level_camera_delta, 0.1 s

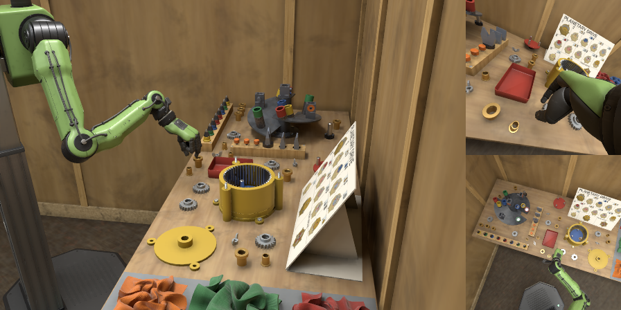R -160 674 1414, 8 99 13, 92 -2 -39, 10, tips 15 29 125, 15 65 126, 7 43 74, -10 40 66. Base. Camera 782, -1 44 90, 100 2 0

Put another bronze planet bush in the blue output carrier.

R480505513506499500501t500500500i500500500m500500499r500500500 B500500500
